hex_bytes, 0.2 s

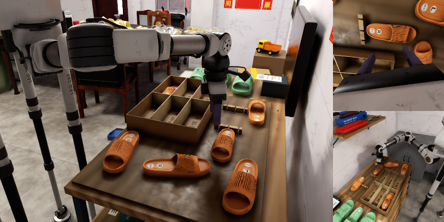R 156 390 731, 6 100 0, -3 0 -100, 76. Base. Camera 513, 0 46 89, 100 0 0

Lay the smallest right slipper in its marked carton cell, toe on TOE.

8AB9828737E1785AB14DF800800800
